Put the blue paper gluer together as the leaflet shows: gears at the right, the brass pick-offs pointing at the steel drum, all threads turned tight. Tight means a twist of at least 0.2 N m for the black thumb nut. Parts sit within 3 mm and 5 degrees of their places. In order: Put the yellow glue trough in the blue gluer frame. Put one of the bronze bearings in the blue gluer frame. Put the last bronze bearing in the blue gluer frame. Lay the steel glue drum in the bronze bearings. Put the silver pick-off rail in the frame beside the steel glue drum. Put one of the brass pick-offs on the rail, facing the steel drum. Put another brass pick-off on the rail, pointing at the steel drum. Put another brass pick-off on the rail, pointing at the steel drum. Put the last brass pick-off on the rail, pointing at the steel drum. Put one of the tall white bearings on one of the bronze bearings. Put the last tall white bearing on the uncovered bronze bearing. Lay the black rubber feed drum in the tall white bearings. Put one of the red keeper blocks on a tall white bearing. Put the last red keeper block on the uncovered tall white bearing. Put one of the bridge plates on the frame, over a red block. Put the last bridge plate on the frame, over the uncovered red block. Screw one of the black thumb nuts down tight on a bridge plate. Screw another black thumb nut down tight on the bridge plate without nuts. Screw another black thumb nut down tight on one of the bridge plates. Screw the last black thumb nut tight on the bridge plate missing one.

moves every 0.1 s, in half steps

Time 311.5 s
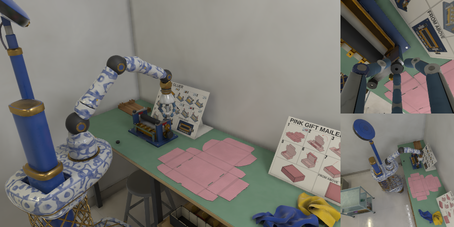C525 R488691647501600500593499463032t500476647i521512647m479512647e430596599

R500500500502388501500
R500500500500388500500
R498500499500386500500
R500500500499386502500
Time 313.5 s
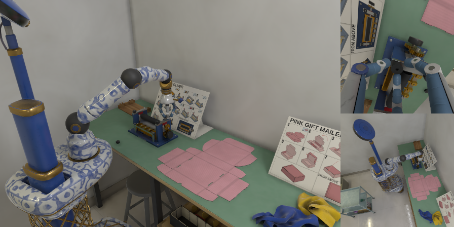C525 R488691647500600500416500446032t500476646i521512647m479512647e449608579

hold
hold
Ri499499500m502500500
R500500500500508500500t500505500i495497500m506497500
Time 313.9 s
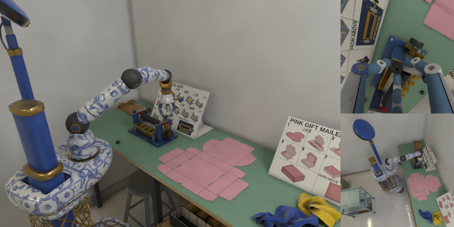C525 R488691647500600500420500439032t500476646i521512647m479512647e449608579

R502500501500518500500
R502500501502530501500t500505500i495497499m505497499
R500500500503544500500t500505500i495497499
R500500500500572500500t500505500i499500500m501499499e491490506
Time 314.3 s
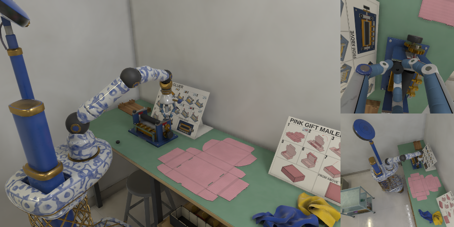C525 R488691647501600501407501464022t500482647i517509647m484510647e448607579

R500500500498600499500t500501500i499500500m502498499
R502500501498612499500t500504498i493497497m507495497
R500498500500614500500t500507496i487494494m512491494
R500498500500614500500t500510495i483492492m515490492
